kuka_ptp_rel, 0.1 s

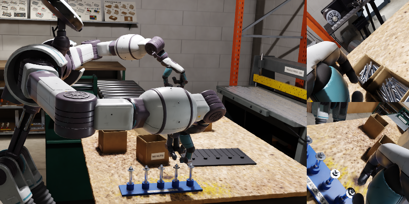R joints 101 66 -82 96 123 -92 -95, 597 -359 103, 1 0 -100, -58 81 0, 9, tips 24 38 133, 26 79 136, 9 55 93. L joints 129 84 -99 122 73 -68 41, 617 423 221, 0 0 -100, -100 0 0, 8, tips 24 -38 133, 26 -79 136, 9 -54 93. Torso joints 498. Base. Camera 482 -1726 615, 1 98 -21, 100 0 4

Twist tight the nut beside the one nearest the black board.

R: PTP_REL {A1 -0.16, A2 -0.87, A3 0.06, A4 -0.08, A5 -0.77, A6 -2.77, A7 -3.64}
